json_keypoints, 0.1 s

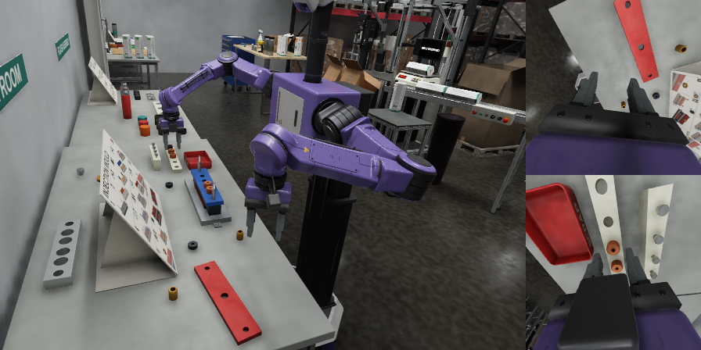R 487 -360 73, 0 0 -100, 100 1 0, 43. L 401 469 179, 0 0 -100, 88 -48 0, 54. Base. Camera 677 1049 635, -37 -82 -44, -93 37 8
{"right": {"points": [487.3, -360.5, 192.5, 455.2, -360.6, 72.6, 518.6, -360.2, 72.4]}, "left": {"points": [400.5, 469.3, 299.5, 433.4, 451.7, 179.6, 368.7, 487.1, 179.4]}, "base": [0.0, 0.0, 0.000]}

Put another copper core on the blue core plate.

{"right": {"points": [486.9, -359.6, 184.4, 454.9, -359.6, 64.5, 518.3, -359.3, 64.3]}, "left": {"points": [400.5, 469.5, 299.4, 433.5, 451.9, 179.5, 368.7, 487.3, 179.3]}, "base": [-0.1, 0.0, -0.001]}
